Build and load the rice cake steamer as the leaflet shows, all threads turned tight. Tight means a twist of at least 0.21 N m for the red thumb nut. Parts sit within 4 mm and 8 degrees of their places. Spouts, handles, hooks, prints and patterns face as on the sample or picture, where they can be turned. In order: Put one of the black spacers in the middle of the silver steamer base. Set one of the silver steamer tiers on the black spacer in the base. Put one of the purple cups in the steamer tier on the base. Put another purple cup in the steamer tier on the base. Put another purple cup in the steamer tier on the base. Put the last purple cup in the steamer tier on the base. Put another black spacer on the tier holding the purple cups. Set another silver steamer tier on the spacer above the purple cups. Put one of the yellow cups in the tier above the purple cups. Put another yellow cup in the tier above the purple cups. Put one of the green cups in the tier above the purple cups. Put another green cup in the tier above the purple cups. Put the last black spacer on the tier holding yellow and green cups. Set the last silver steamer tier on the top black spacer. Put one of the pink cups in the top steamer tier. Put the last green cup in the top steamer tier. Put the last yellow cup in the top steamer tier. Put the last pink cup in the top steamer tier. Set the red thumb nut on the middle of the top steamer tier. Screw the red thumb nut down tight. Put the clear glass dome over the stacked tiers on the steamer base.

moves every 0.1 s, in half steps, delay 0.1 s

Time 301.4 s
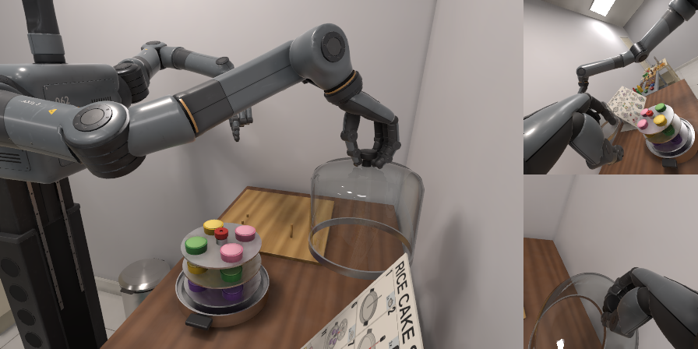C521 R550546394506600501598494521015t517533622i525567624m506561624r486560621e444534365 L484557475514587452477550583022t517480623i526427625m506456574r487460567e402505564

R413450508503492500500e472516441 Le499504502
R403474511503490500500e466532441
R399490512503490503500e464536447
R399498512503490503500
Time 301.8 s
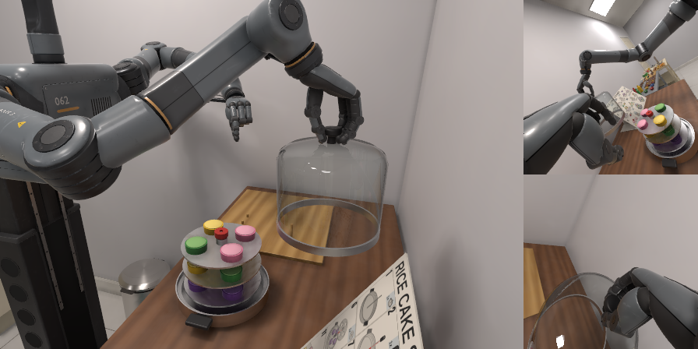C521 R531538397506600503596493527015t517533622i525567624m506561624r486560621e438538353 L484557475514587452477550583022t517480623i526427625m506456574r487460567e402506564

R397500514503488503500
R397500514503488503500
R396500512503490503500
R397500511503490503500
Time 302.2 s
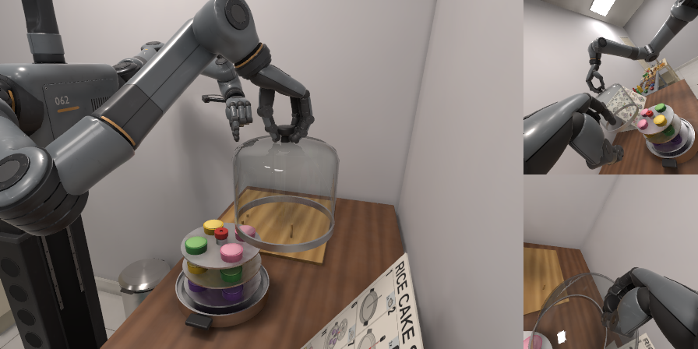C521 R506539400505600505594494535015t517533622i525567624m506561624r486560621e427548342 L484557475514587452477550583022t517480623i526427625m506456574r487460567e402506564

R399500512503488503500
R407500512503488503500
R419500511503492503500
R440498508503494503500
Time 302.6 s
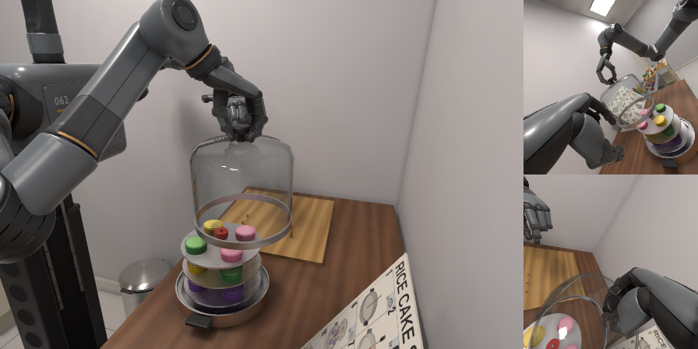C521 R486540403504600506591494542015t517533622i525567624m506561624r486560621e419553336 L484557475514587452477550583022t517480623i526427625m506456574r487460567e402506564

R462498507
R482498503502498501500
R493498502
hold
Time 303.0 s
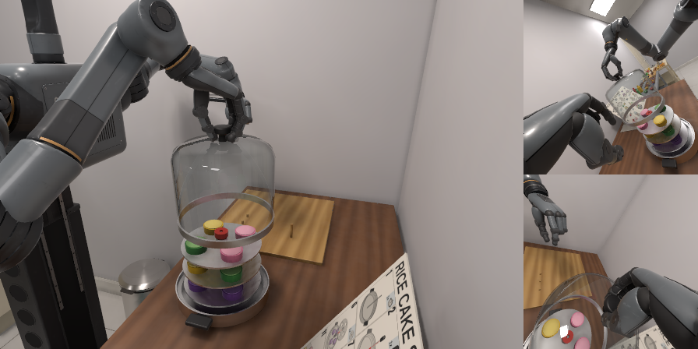C521 R481540404503600507590494544015t517533622i525567624m506561624r486560621e417555336 L484557475514587452477550583022t517480623i526427625m506456574r487460567e402506564

hold
R497494500
hold
hold
hold
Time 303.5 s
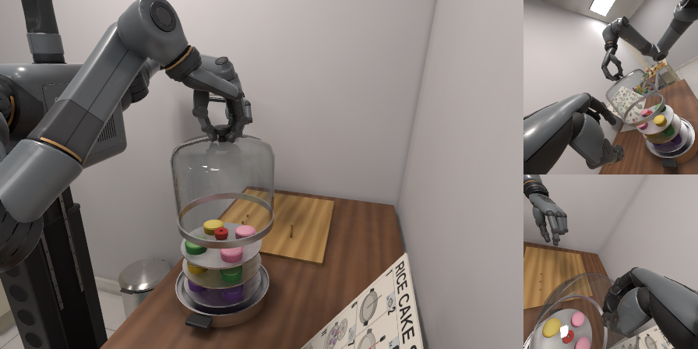C521 R481540404503600507590494544015t517533622i525567624m506561624r486560621e417555336 L484557475514587452477550583022t517480623i526427625m506456574r487460567e402506564

hold
hold
R499498502
R499500502
hold
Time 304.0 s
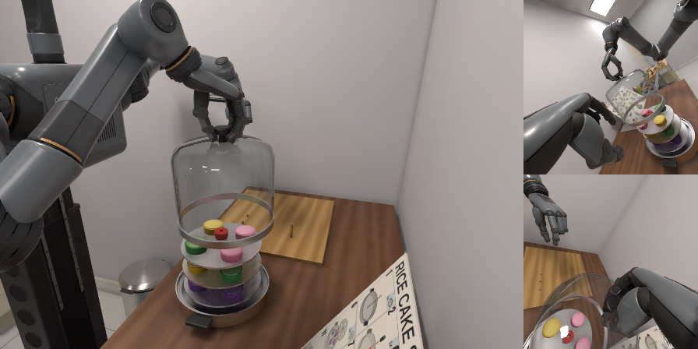C521 R481541404503600507590494544015t517533622i525567624m506561624r486560621e417555336 L484557475514587452477550583022t517480623i526427625m506456574r487460567e402506564

hold
R490506499
R486520498502500501500
R483534498503500503500
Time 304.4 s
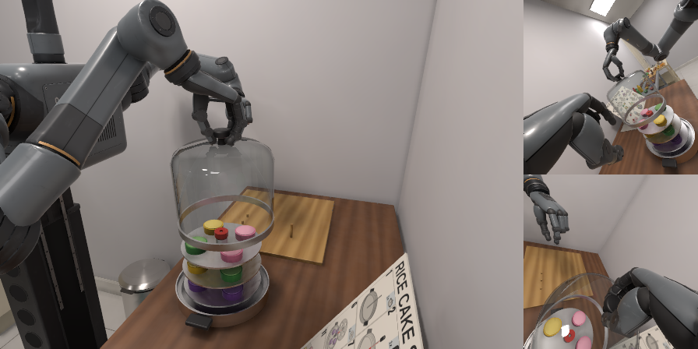C521 R480543404502600508590495544015t517533622i525567624m506561624r486560621e415557335 L484557475514587452477550583022t517480623i526427625m506456574r487460567e402506564

R487542499
R492548501
R497548500
R499548502
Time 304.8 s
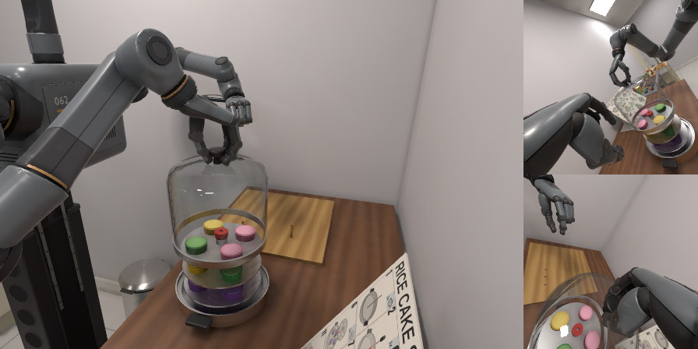C521 R478553403501600508590495544015t517533622i525567624m506561624r486560621e410562334 L484557475514587452477550583022t517480623i526427625m506456574r487460567e402506564

R499550502
R497550500
R498548499
R498548499
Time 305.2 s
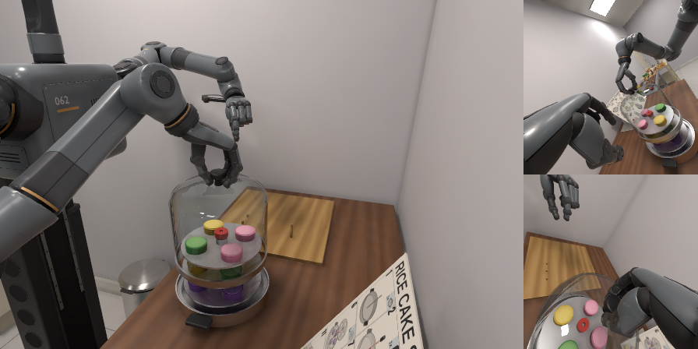C521 R478565404501600508590495544015t517533622i525567624m506561624r486560621e403567334 L484557475514587452477550583022t517480623i526427625m506456574r487460567e402506564

R497546500
R499538502
R499526502
R497518500
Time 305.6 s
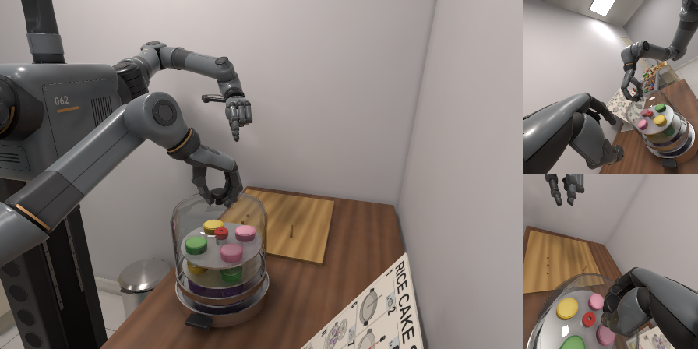C521 R478576403501600508590495544015t517533622i525567624m506561624r486560621e398571334 L484557475514587452477550583022t517480623i526427625m506456574r487460567e402506564

R497514500
R499506502
R499500502
hold
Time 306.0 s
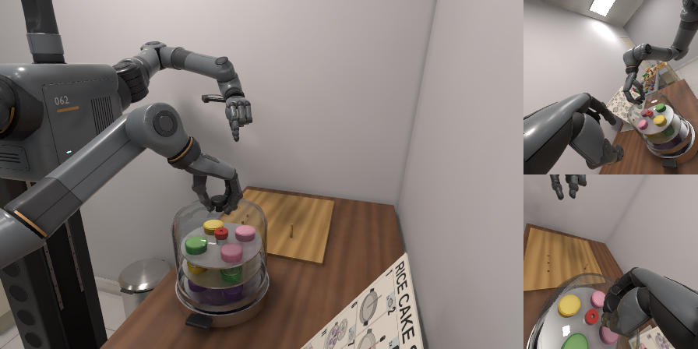C521 R478579403501600508590495544015t517533622i525567624m506561624r486560621e396572334 L484557475514587452477550583022t517480623i526427625m506456574r487460567e402506564

hold
R497494500501500498500
hold
hold
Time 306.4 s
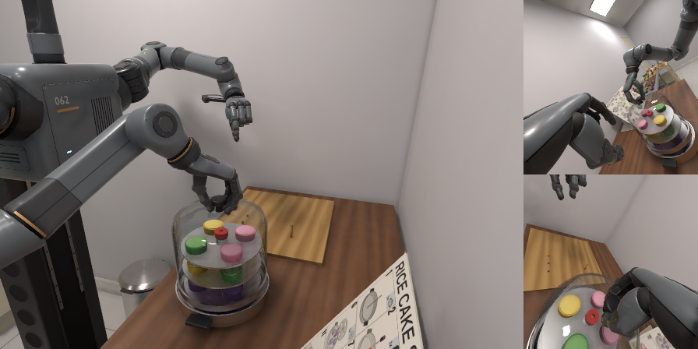C521 R478579403502600509590495544015t517533622i525567624m506561624r486560621e395573334 L484557475514587452477550583022t517480623i526427625m506456574r487460567e402506564

R500494500
Rt505520493i499485496
R499498502
R496502505
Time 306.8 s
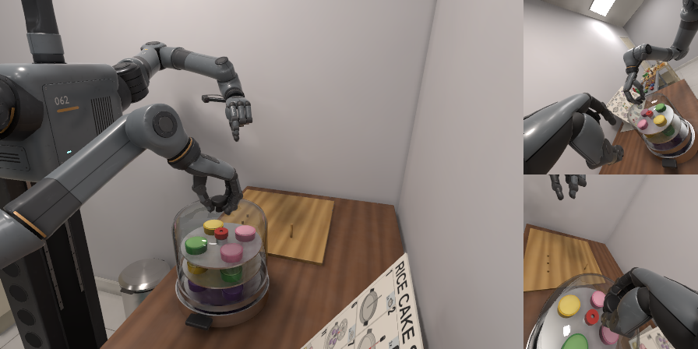C521 R478580403502600509590495544015t518533623i525567624m506561624r486560621e395573334 L484557475514587452477550583022t517480623i526427625m506456574r487460567e402506564

R497504503499500502500
R499504502
R500500497
R501498493
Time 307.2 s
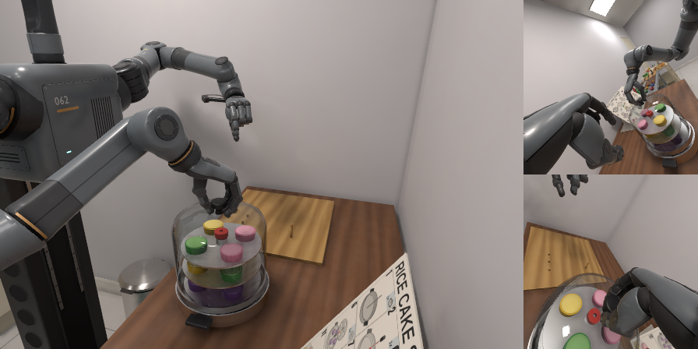C521 R478581404501600508590496544015t518532623i525567624m506561624r486560621e395573334 L484557475514587452477550583022t517480623i526427625m506456574r487460567e402506564

R502496491
R504496493
R503498497498500499500t502520493m500495498
R502500504496500499500
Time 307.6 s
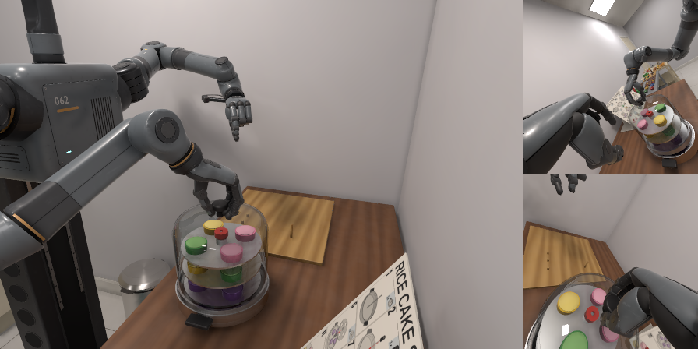C521 R479582402501600508590496544015t518532623i525567624m506561624r486560621e394573334 L484557475514587452477550583022t517480623i526427625m506456574r487460567e402506564

R499502510494500498500
R498502511494500498500
R496500510494500500500
R495498512494500500500
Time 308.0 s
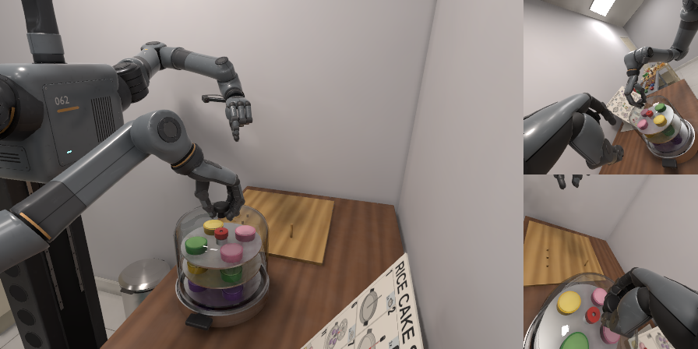C521 R479583404501600503590497544015t517533622i525567624m506561624r486560621e397573335 L484557475514587452477550583022t517480623i526427625m506456574r487460567e402506564

R496498510
R498502509
R498504506
R496502505
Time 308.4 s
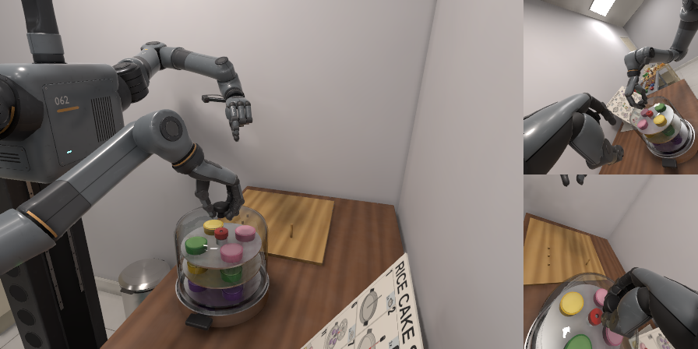C521 R479584406502600502590498544015t517533622i525567624m506561624r486560621e398573335 L484557475514587452477550583022t517480623i526427625m506456574r487460567e402506564

Rt503521493i499485495m500493497
R500494497
hold
hold
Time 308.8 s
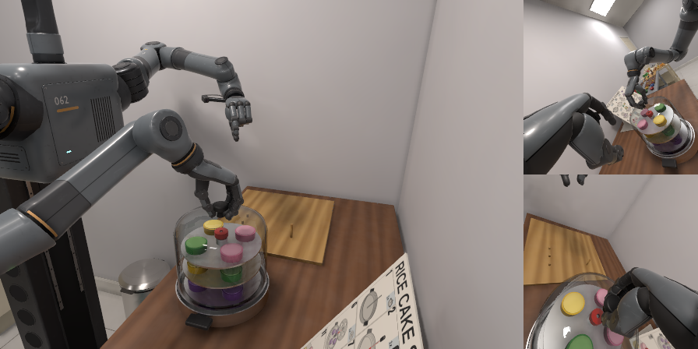C521 R479584406501600502590498544014t517533622i525566624m506561624r486560621e398573335 L484557475514587452477550583022t517480623i526427625m506456574r487460567e402506564

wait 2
R499496502
R499500502t502511497i499492498m500497499
Rt501500500i500499500m500499500
R497502500t500499500i500501500m500501500r500501500
Rt500498500i500501500m500501500r500502500
R498504499t500498500i500501500m500502500r500503500
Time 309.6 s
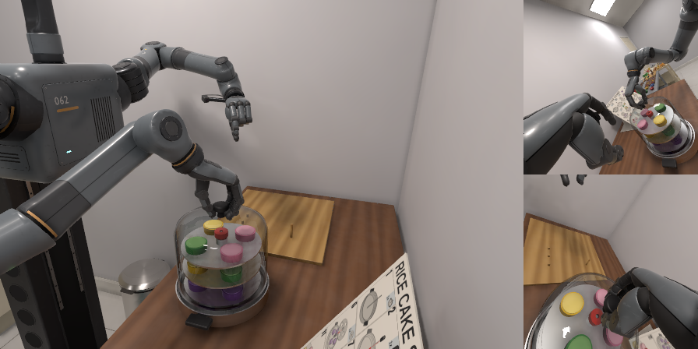C521 R478584406502600502590498544018t517532623i526569624m506562624r486560621e398573335 L484557475514587452477550583022t517480623i526427625m506456574r487460567e402506564

Rt500497500i500501499m500503499r500504500
R500502500t500488501i501509500m500512500r499512500
Rt500479501i502517500m500517500r498517500
Rt500471500i502519500m500519500r499514500
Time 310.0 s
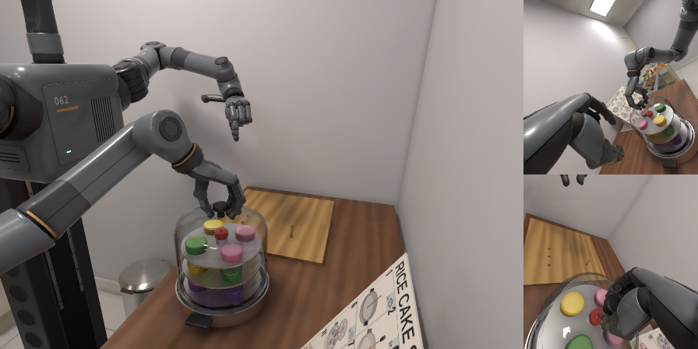C521 R478584406502600502590498544031t517526623i526575624m506571624r485569621e398573335 L484557475514587452477550583022t517480623i526427625m506456574r487460567e402506564

R498500499t500473499i501515500m500516500r499516500
R498494499t500489500i501506500m500513500r499512500
R500484500t500500501i500500501m500506500
R500468500t500505501i500497500m500501500
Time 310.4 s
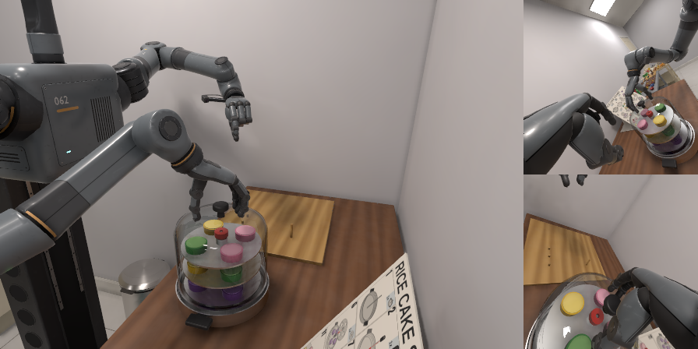C521 R478583406502600502590498544075t517500623i528592625m506591624r484589621e398573335 L484557475514587452477550583022t517480623i526427625m506456574r487460567e402506564

R500450500i500498500
R492436503
R476428506
R468434506
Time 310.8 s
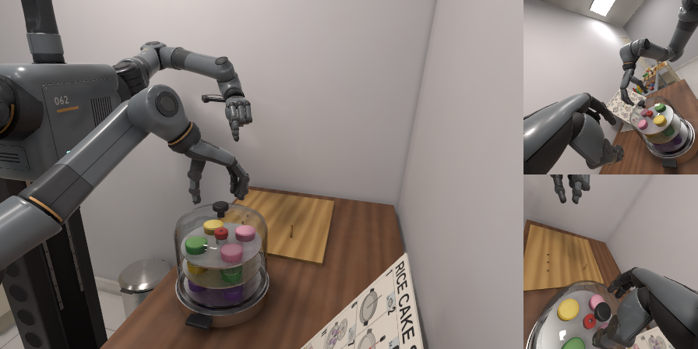C521 R476570406502600502590498544070t517503624i527590625m506591624r484590621e403569335 L484557475514587452477550583022t517480623i526427625m506456574r487460567e402506564

R468454506
R476474506
hold
R499498502
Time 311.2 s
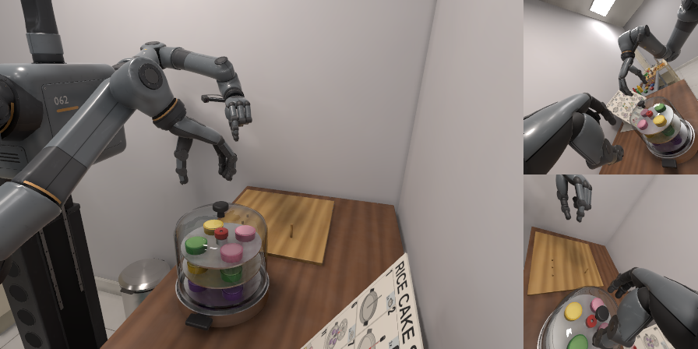C521 R471563408502600502590497544070t517503624i527590625m506591624r484590621e405567334 L484557475514587452477550583022t517480623i526427625m506456574r487460567e402506564

R500500500
hold
hold
hold
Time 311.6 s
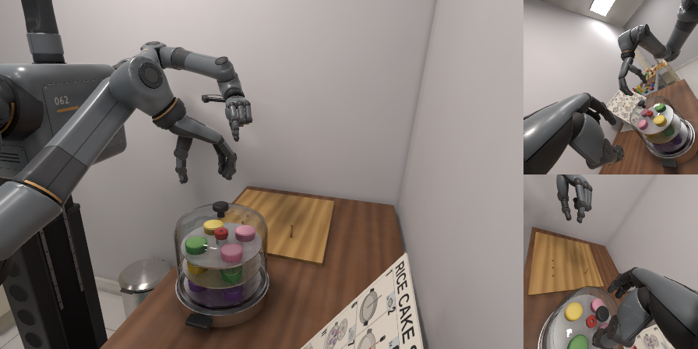C521 R471563408502600502590498544070t517503624i527590625m506591624r484590621e405567334 L484557475514587452477550583022t517480623i526427625m506456574r487460567e402506564

hold
hold
hold
hold
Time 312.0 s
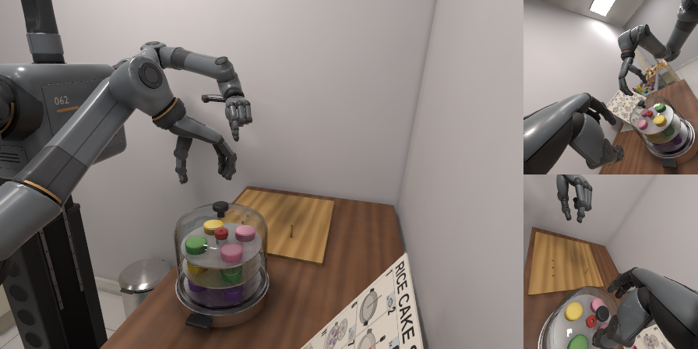C521 R471563408502600502590498544070t517503624i527590625m506591624r484590621e405567334 L484557475514587452477550583022t517480623i526427625m506456574r487460567e402506564

hold
hold
hold
hold
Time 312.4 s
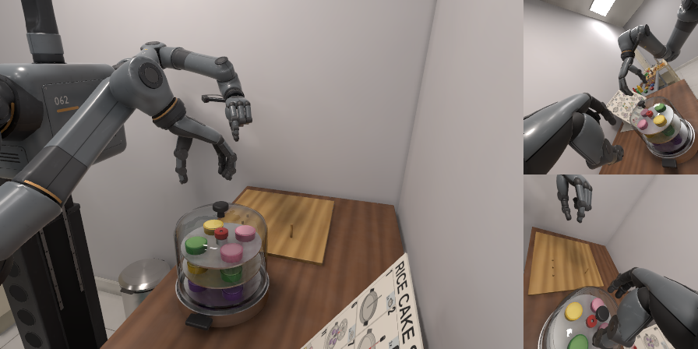C521 R471563408502600502590498544070t517503624i527590625m506591624r484590621e405567334 L484557475514587452477550583022t517480623i526427625m506456574r487460567e402506564

done
